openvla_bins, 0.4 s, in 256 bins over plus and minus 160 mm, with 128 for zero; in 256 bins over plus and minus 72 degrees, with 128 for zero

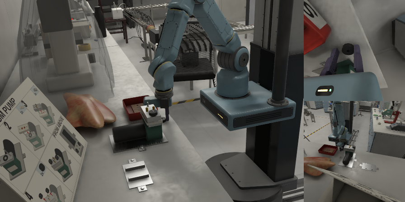R 53 64 1235, 9 91 40, 100 -6 -7, 40. Camera 570, -8 -91 -40

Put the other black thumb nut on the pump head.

128 128 128 128 128 128 0
